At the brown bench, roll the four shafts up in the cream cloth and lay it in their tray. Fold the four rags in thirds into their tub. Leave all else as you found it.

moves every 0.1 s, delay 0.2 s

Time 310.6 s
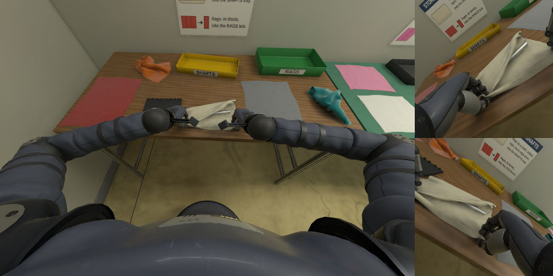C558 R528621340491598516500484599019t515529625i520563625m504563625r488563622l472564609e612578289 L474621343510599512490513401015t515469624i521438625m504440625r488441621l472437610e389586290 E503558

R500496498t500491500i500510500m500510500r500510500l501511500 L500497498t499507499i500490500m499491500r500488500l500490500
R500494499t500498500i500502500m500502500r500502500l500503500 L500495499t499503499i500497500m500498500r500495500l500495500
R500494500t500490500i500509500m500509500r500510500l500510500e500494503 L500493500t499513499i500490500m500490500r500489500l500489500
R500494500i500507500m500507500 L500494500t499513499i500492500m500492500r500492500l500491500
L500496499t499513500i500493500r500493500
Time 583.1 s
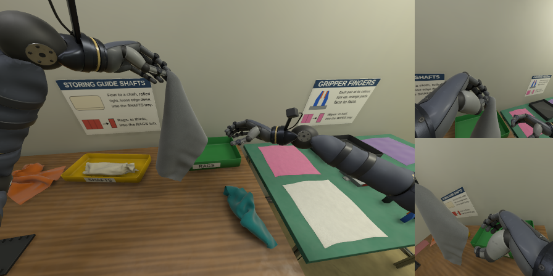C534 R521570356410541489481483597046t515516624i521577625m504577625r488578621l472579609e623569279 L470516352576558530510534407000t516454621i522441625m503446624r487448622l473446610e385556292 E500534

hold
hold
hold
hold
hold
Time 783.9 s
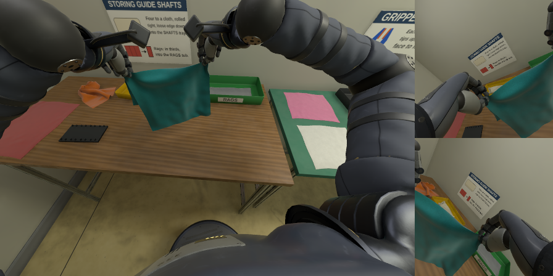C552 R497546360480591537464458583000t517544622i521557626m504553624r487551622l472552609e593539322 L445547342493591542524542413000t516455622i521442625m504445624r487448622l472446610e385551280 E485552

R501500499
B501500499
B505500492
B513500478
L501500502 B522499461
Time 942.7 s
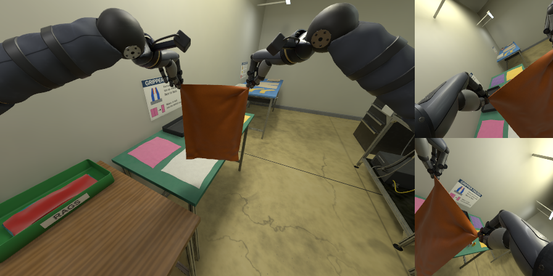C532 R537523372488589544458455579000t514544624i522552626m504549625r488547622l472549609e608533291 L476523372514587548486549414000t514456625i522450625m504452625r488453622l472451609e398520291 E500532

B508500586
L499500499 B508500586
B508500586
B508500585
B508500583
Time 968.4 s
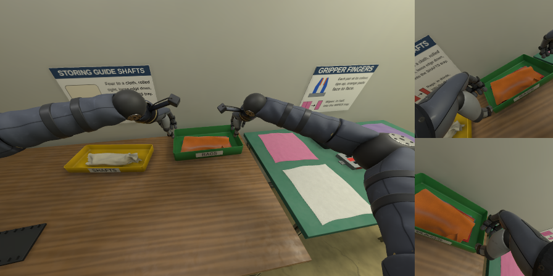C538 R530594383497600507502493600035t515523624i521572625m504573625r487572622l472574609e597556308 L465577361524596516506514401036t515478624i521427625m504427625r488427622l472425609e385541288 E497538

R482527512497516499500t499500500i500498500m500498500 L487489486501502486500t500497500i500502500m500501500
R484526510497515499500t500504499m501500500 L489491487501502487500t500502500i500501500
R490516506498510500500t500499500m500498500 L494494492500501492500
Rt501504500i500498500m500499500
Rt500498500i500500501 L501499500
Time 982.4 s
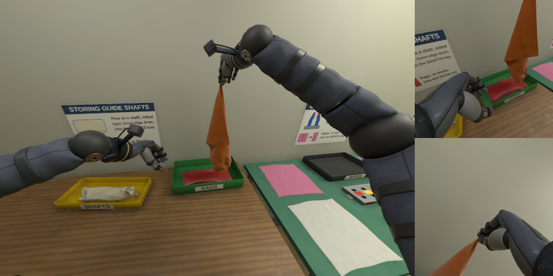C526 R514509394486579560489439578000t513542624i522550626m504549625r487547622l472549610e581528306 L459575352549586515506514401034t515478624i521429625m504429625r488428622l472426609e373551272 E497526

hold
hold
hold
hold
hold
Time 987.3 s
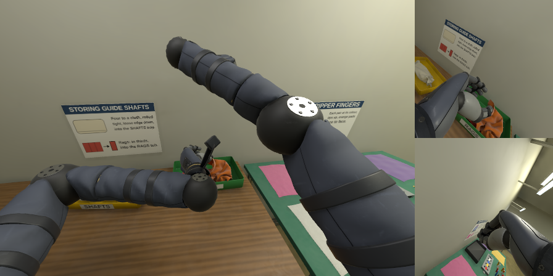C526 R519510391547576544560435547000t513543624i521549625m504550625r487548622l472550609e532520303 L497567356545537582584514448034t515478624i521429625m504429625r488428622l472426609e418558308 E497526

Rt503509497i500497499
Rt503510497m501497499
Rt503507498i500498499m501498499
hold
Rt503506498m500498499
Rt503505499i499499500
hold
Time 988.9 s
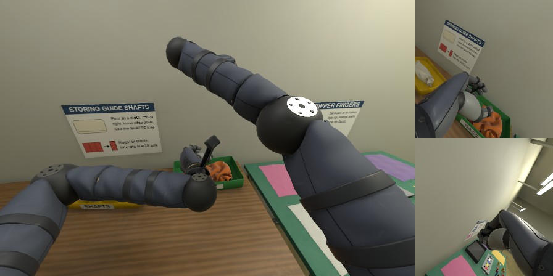C526 R519510391547576544560435547000t513543624i521548625m504551625r487551622l472553609e532521303 L496567356545537582584514448034t515478624i521429625m504429625r488428622l472426609e418558308 E497526

hold
Rt503507498i500497499m500498499
Ri500497499
hold
Rt503506498
hold
hold
Rt503507498
hold
hold
hold
Rt503506498
hold
hold
Rt503507498
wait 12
R504510499498495502500t503506498i500500499r500501500 L495502501497503503500
R509521497496491503500t503502499i500502500m500501499r500503500l500502500 L491503501494507506500
R515527496495488504500t502495500i500506500m500506500r500506500l500505500 L489504501493509507500
R515530495494487505500t502493500i500508501m500507500r500507500 L489504502492510508500
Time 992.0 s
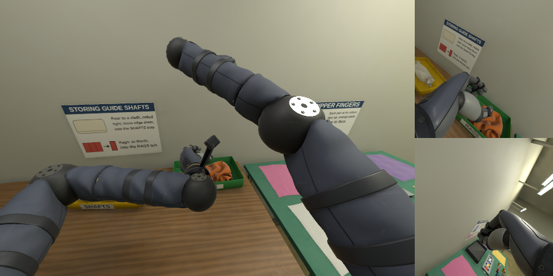C526 R519513391544578545559437551000t513543624i521549625m504551626r487551622l472553609e543521306 L495567356546541579582515445034t515478624i521429625m504429625r488428622l472426609e415557307 E497526

R514532495493486505500t502493500i500508500m500506500r500506500l500506500e552512506 L487505502491510508500
R513532495493486505500t501494500i500506500m500504500r500504500l500506500 L485505501491510508500e475490486
R513531494493486505500t500495500i500505499m500504500r500504500l500506500 L485505501491510509500
R513532495494486506500 L487505502491510509500
R514532496494486506500t500496500i500504500m500504500r500504500l500504500 L489505503492510508500
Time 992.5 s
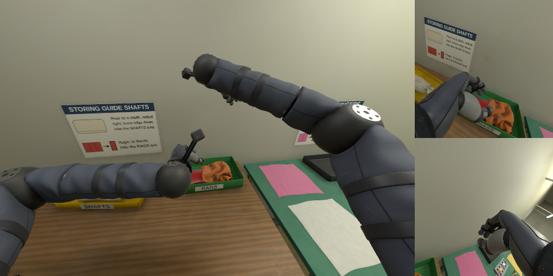C526 R526530389526585545548448570009t515535624i521559626m504559625r487559622l473561609e570528309 L489571356551559563568516429034t515478624i521429625m504429625r488428622l472426609e401553300 E497526

R513532496493486505500 L489506504492511508500
R511532496493486504500t500497500i500503500m500503500r500503500l500503500e536519493 L490506504492510509500
R509532496493486502500i500502500 L492506504494510511500
R509532495493487501500t500498500i500502500m500502500r500502500l500502500 L494507506496510513500
R508532496493487501500 L496508507496509513500
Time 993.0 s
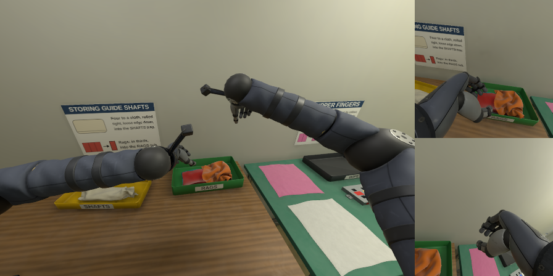C526 R531547386508592539532460586019t515530624i521564625m504564625r487564622l473567609e589539307 L483575357550575543551515415034t515478624i521429625m504429625r488428622l472426609e394551295 E497526

R507532497493487501500t500498500i500502500m500502500r500502500l500502500 L497508507496509513500
R507533496492487501500i500502500 L497508507496510512500
R507533496492487501500t500497500i500503500m500503500r500502500l500502500 L497509507496510512500e504492501
R507532496493487501500r500502500 L497509507496509513500
R506532496493487501500t501497500i500502500m500502500r500502500l500502500e516514491 L498508507496509513500
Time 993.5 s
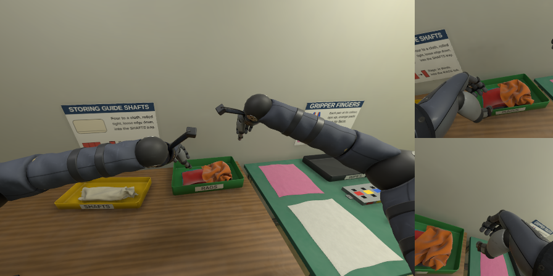C526 R535565383498596527510473596024t514528624i521566625m504566625r487567622l473569609e600549303 L480579360537588529530518406034t515478624i521429625m504429625r488428622l472426609e394548295 E497526

R506533496493486501500r500502500e513511492 L498509507496509512500
R506533496493487500500t500498500i500502500m500502500r500502500l500503500e511513493 L498509507497509512500
R506533496493487500500 L497509507496510513500
R505524497494490501500r500501500 L498506506497508510500
R503512499497495501500 L499503503
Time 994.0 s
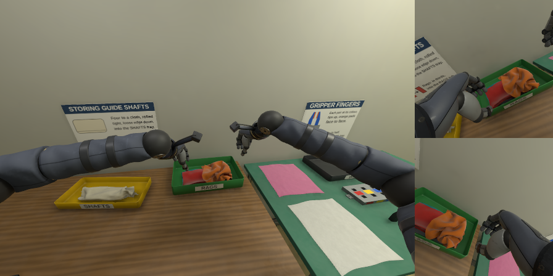C526 R538582381493599513486486598031t515524624i521569625m504570625r487570622l473572609e606557299 L478584364519597517510516402034t515478624i521429625m504429625r488428622l472426609e398545297 E497526

hold
R499499499 L499500499500500500500
hold
hold
L501500500 E500507
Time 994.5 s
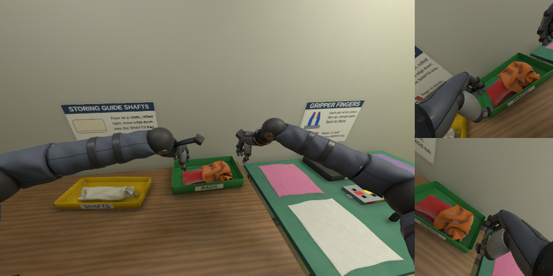C526 R539587380491599509479490597032t515524624i521570625m504570625r487571622l473573609e607558299 L478586365514598514503514401034t515478624i521429625m504429625r488428622l472426609e399545298 E497526

E500525
E500544
E500550
E500536
hold
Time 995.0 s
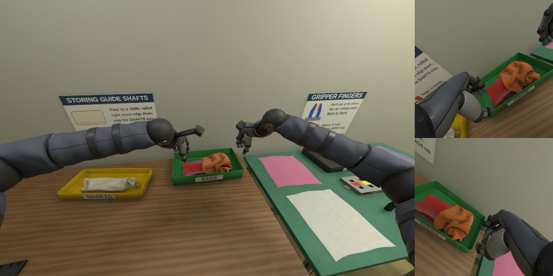C532 R539584381491599509479489597032t515524624i521570625m504570625r487571622l473573609e607556300 L477583366514598514504514401034t515478624i521429625m504429625r488428622l472426609e399542298 E497532

hold
hold
hold
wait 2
R494510503500505499500 L497497498500500497500
R488521506500509498500 L493495497501500494500
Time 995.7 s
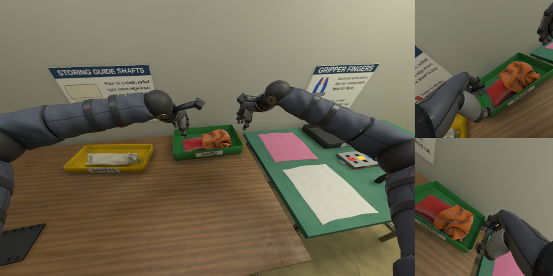C538 R538582382491599509479489597032t515524624i521570625m504570625r487571622l473573609e607554301 L477581366514598514504514401034t515478624i521429625m504429625r488428622l472426609e399540299 E497538

R484526507499511497500 L490494497501500493500
R483526508499512497500 L491495497500500493500
R484525508500512498500 L492494496500501493500
R486525507500511498500 L492494496500501493500
R486525507500511497500e477507512 L492494496500500493500
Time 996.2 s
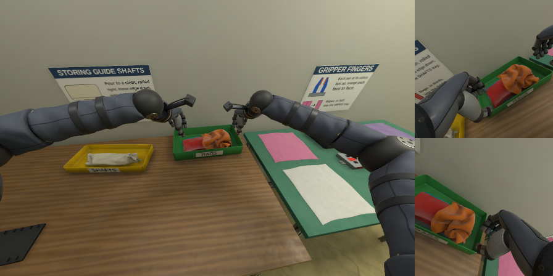C538 R532594385496600509496491600032t515524624i521570625m504570625r487571622l473573609e598557307 L474579365524596515505514401034t515478624i521429625m504429625r488428622l472426609e392542294 E497538

R486524507500511497500e477505511 L493495497500500494500
R490515504 L495497498501500496500
hold
hold
hold
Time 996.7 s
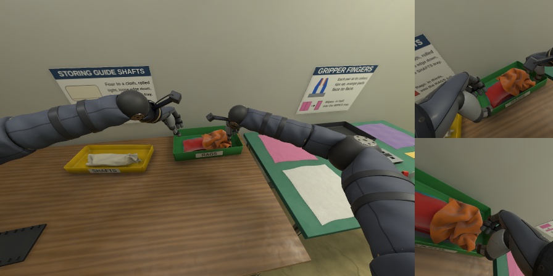C538 R526605388501600509511491599032t515524624i521570625m504570625r487571622l473573609e589561312 L471577363533593515506514401034t515478624i521429625m504429625r488428622l472426609e387545290 E497538

hold
hold
R499500500500501500500
R499500500 L500500500
R500500500500500500500 L500500500
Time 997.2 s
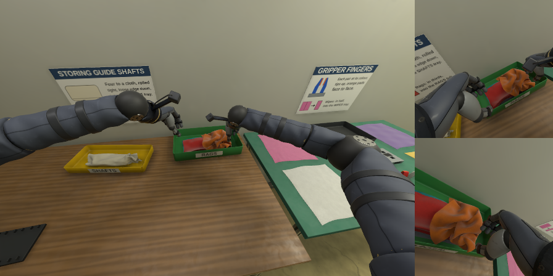C538 R526605388501600509511491599032t515524624i521570625m504570625r487571622l473573609e589561312 L471577363533593516506514401034t515478624i521429625m504429625r488428622l472426609e387545290 E497538

hold
hold
hold
R499505500496499501500t500502500i500499500m500499500r500499500l499498500
R499511500491499501500t501506499i500497499m500498499r500497500l499497500 L500500500
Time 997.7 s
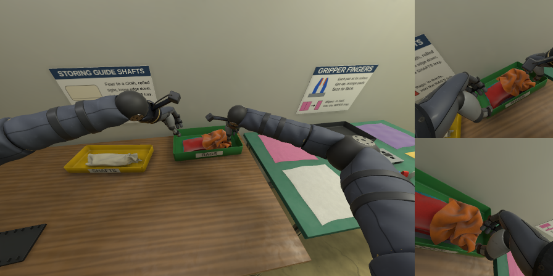C538 R526605388501600509511491599032t515524624i521570625m504570625r487571622l473573609e589561312 L471577363533593516506514401034t515478624i521429625m504429625r488428622l472426609e387545290 E497538

R500514500489499501500t500500501i500499500m501500500l500497500
R500514500490499501500t500504500i500498500m500499500
R500514499t500499501m500498501
R500513499498500500500t500504499m500499500
R500513499t500499500m500499500
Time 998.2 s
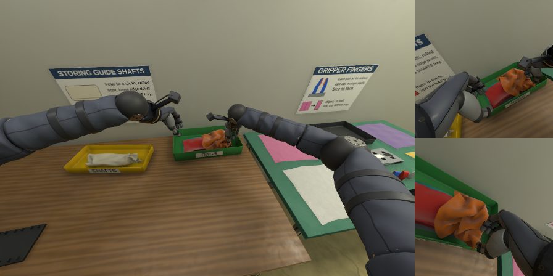C538 R525612387499600494510506599026t515527624i521568625m504569625r487568622l473570609e585563313 L471577363533593516506514401034t515478624i521429625m504429625r488428622l472426609e387545290 E497538

R500511500
R500508500
Rt500498501
R501508500
Rt501497501 L500501502499500500500
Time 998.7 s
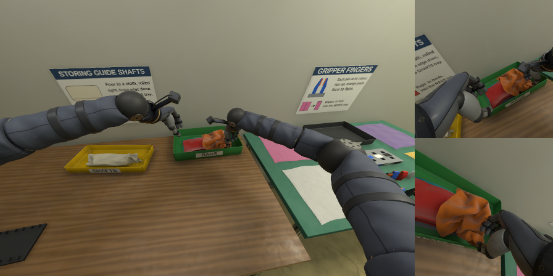C538 R525615388499600493510507599024t514528624i521567625m504568625r487568622l473570609e585565314 L471577364533593516506515401034t515478624i521429625m504429625r488428622l472426609e387545291 E497538

Rt501497501
Rt501496501
Rt501500501i500498500m500497500r500498500l500497500
R501508498t501504500m500499500r500495500l500495500
R501508497t502511498i500495499m500497499r500495500l500495500
R501508497t502516495i499492498m500496498r500495500l500496500
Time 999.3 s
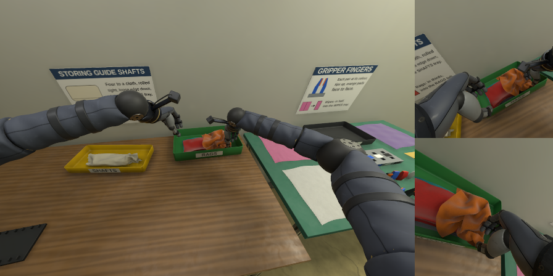C538 R525614388499600493510507599023t514528624i521566625m504566625r487567622l473568609e585565313 L471577364533593515506514401034t515478624i521429625m504429625r488428622l472426609e387545291 E497538

R501507497m500495499l500497500
R501504498i500495499r500498500
R500500497m500498500r500498500l500498500
R500499496t500502500i500498500m500498500l500498500
R500499497i500498500r500498500
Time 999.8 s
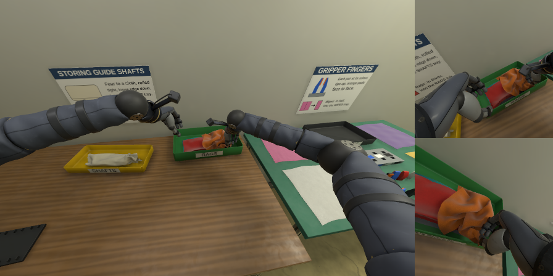C538 R525616386499600493510507599000t516545619i521558623m504561624r487561622l473563609e586565312 L471577363533593515506514401034t515478624i521429625m504429625r488428622l472426609e387545290 E497538

R499500497t500503500i500497500m500498500r500498500l500498500
R499500497i500496499m500498500r500498500l500498500
Rt500503500m500497500r500498500l500497500
Rt500503499i500496498r500498500 L500500499
Rt500504499i500495499r500498500l500498500
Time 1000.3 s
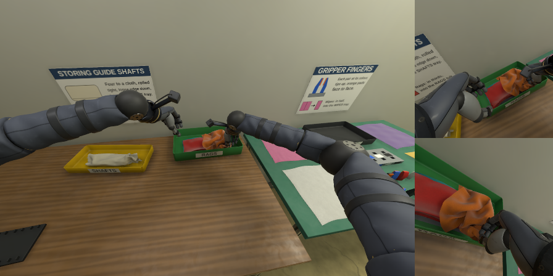C538 R525616384500600493510507599000t516546620i521557624m504558624r487558622l473560609e587566312 L471577363533593515506514401034t515478624i521429625m504429625r488428622l472426609e387545290 E497538

Rm500498500r500498500
Rl500499500
Rt501505498i499494498m500498499r500498500l500498500
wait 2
R501500499
hold
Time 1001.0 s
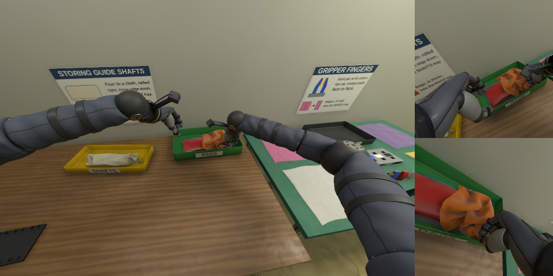C538 R525616384499600493510507599000t516547620i521556624m504555623r487554622l473556609e587566312 L471577363533593515506514401034t515478624i521429625m504429625r488428622l472426609e387545290 E497538

hold
hold
R500494502
R499487504
R499481507e496487503
R499479509
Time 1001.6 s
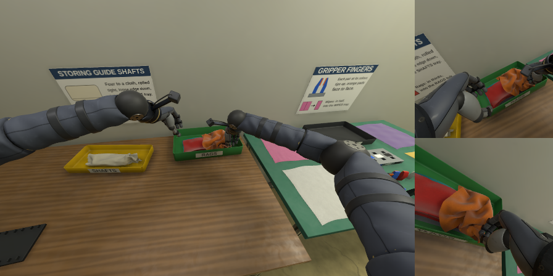C538 R525614385499600493510507599000t516547620i521556624m504555623r487554622l473556609e586564312 L471577363533593515506514401034t515478624i521429625m504429625r488428622l472426609e387545290 E497538

R498478510t499492504i500500501m500500502r500496500l499497500
R498480510t499493504i500498501m500499502r500495500l499495500
R499488506t499495504i500497501m500498502r500498500l500498500
Rt500501501i500495500m500496500
Rt501502500i500498500m500499500
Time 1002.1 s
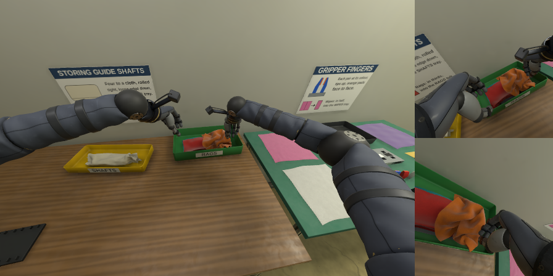C538 R524604389499600493510507599000t515541624i521556625m504554625r487550622l472552609e584559314 L471577363533593515506514401034t515478624i521429625m504429625r488428622l472426609e387544290 E497538

Rt501509497i500494498m500497499
R500500501t501512495i500493497m500497498
R499504504503498500500t501507497i500497498m500499499r500502500l499502500
R498509508505496500500t501499499i500500499m500503500r500504500l500504500
R498512510506495500500t500486501i500511500m500513501r500510500l500511500
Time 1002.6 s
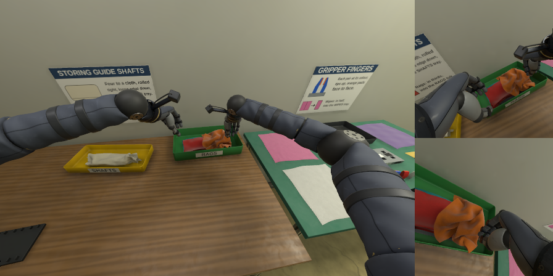C538 R524604390500600495509505599000t515544623i521553625m504551624r487551622l473553609e583559314 L471577363533593515506514401034t515478624i521429625m504429625r488428622l472426609e387544290 E497538

R498512511506495500500t500492501i500504500m500506501r500506500l500505500
R498512510507495500500t500487501i500511500m500511500r501508499l501508500
R498511508506496500500t500487500i500512500m500512500r500511500l500511500
R499513505504498500500r500512500l500511500
R500513503t500493500l499508500
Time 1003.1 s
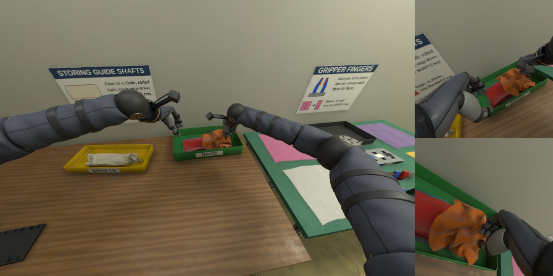C538 R523610396500600506500494600021t515529624i521565625m504565625r488563621l473566610e583563314 L471577363533593515506514401034t515478624i521429625m504429625r488428622l472426609e387544290 E497538

R500514502
R500515501
R500515500
R500513500
R500508499
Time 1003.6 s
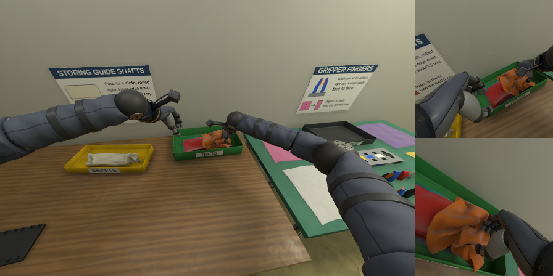C538 R523617397500600507500493600035t515522624i521571625m504572625r487572622l472574610e583567313 L471577363533593515506514401034t515478624i521429625m504429625r488428622l472426609e387544290 E497538

R500503500
R500500500
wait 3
R500500499t500501500r500497500l500496500
R500500498t501508499i500497500m500498500r500495500l500495500
R500500498t501516497i499493499m500496499
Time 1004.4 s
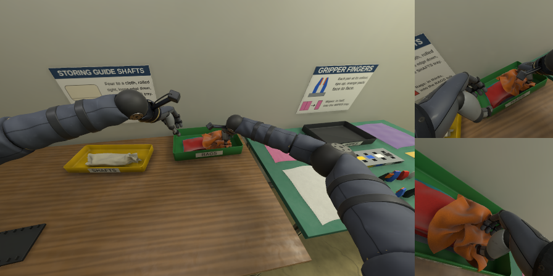C538 R523620397500600507500493600035t515522624i521571625m504572625r488571622l472574610e583569313 L471577363533593515506514401034t515478624i521429625m504429625r488428622l472426609e387544290 E497538

R500500498t502520495i499490498m501494499r500497500
R500501498t501516496i500491498m501494499r500497500l500497500
R500501498t501510497i500493499m500495499r500496500l500496500
R500500498m500496499r500496500l500496500e501497500
R500500498t500504499i500496499m500496499r500496500l500496500e501497500
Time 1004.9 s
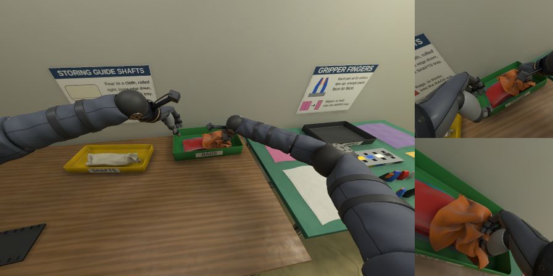C538 R523620396500600507500493600005t516543620i521561623m505565624r487565622l472568610e583569313 L471577363533593515506514401034t515478624i521429625m504429625r488428622l472426609e387544290 E497538

R500500498i500496499r500496500l500496500e501498500
R500501498t500504499i500496499m500497500
R499500498t500505499i500495499m500497500r500497500l500497500
hold
R500500499t500505498i500494498m500497499r500498500l500498500
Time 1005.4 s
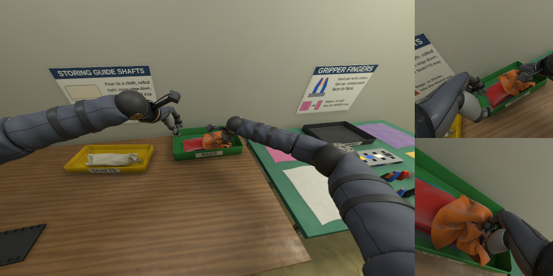C538 R523621395500600507500493600000t517545620i521559624m504560623r487560622l472562610e584568313 L471577363533593515506514401034t515478624i521429625m504429625r488428622l472426609e387545290 E497538

Rt500506498i499493498r500498500l500498500
Rm500497500
hold
Rt501507498i500492498m500497500r500499500l500499500
Rt501507497i500491497m500496499r500498500l500499500
R500498499t501508497l500498500
R500492499i500490497r500498500
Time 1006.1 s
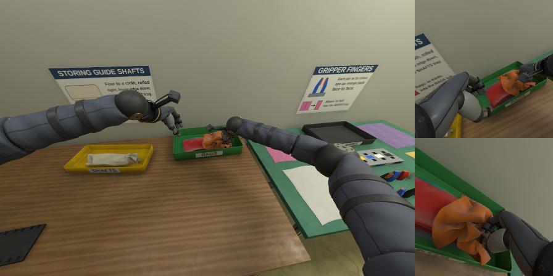C538 R523621395500600507500493600000t516546621i521559625m504558625r487556622l472558610e584568313 L471577363533593515506514401034t515478624i521429625m504429625r488428622l472426609e387545290 E497538

R500484500
R498476503m500496499
R496471505t500509497r500499500l500499500
R495468506
R495470506t500510496i499490496
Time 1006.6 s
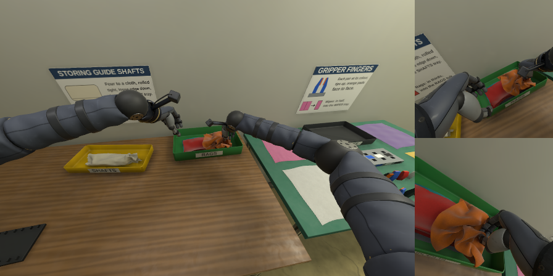C538 R522611396500600507500493600000t517545621i521559625m504555624r487554622l472556610e583564314 L471577363533593515506514401034t515478624i521429625m504429625r488428622l472426609e387545290 E497538

R497481504i499489496m500497499r500499500l500499500
R499493501t500510496
hold
hold
Rr500499500l500499500
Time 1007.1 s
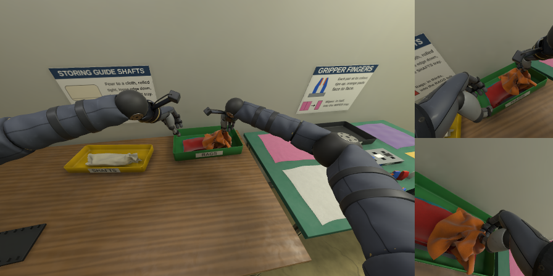C538 R521603397500600507500493600000t517546621i521559625m504555624r487553622l473555610e581561315 L471577363533593515506514401034t515478624i521429625m504429625r488428622l472426609e387545290 E497538

Ri499488496
hold
R500499500
R498488501502499500500i500488496m501497499e501490500 L498499498500500499500
R495474502505499500500e501486500 L495497496500500498500
R493466503506499500500 L492496495500500498500
R493466503506499501500t500511495 L492497495501500498500
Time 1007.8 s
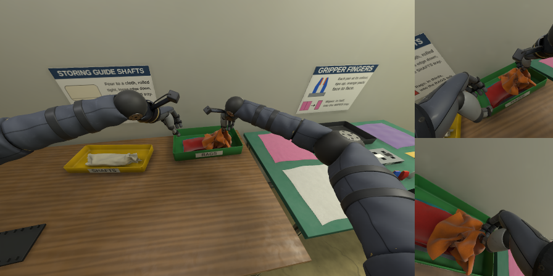C538 R520600398500600509499491600000t517546621i521559626m504555625r487552622l473554610e581559314 L470577363534593515506514401034t515478624i521429625m504429625r488428622l472426609e386545290 E497538

R493465503506499501500 L493497495501500497500
R494466503506499501500m500497498 L494498495
R494464503506498501500 L494497496500500498500e494498493
R494464502506498501500 L493497496500500498500e493498492
R495464500506499501500 L493497495500500497500
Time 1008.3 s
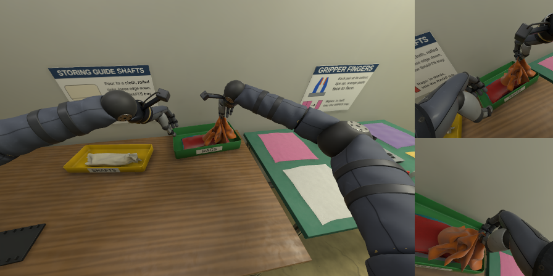C538 R516579400498598521497479598000t517545622i521558626m505554624r487552622l473554610e580551315 L467575360538591516507514401034t515478624i521429625m504429625r488428622l472426609e381545285 E497538

R496466500506499501500m500497499 L495498495500500497500
R498465500506498501500e501484498 L496498496
R498465499506498501500 L497498497500500498500
R499463499506498501500 L496498497500500497500
R499463498506498501500 L496498496
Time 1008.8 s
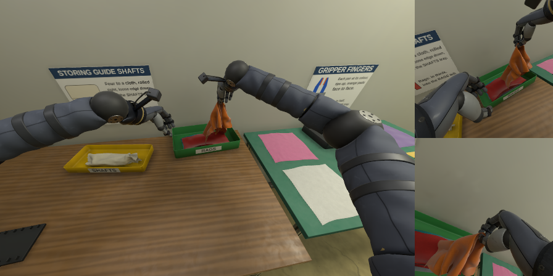C538 R514562401496595531494469595000t517545622i521558626m504554624r487552622l473554610e580545314 L464574358542590516508514401034t515478624i521429625m504429625r488428622l472426609e379546282 E497538

R498463499507499500500 L496498496500500498500
R498463499507499501500 L496498496500500498500
R498464498506498501500e499484497 L496498496500500497500
R499464498506498501500 L497498496
R499464496506498501500 L496498496500499498500
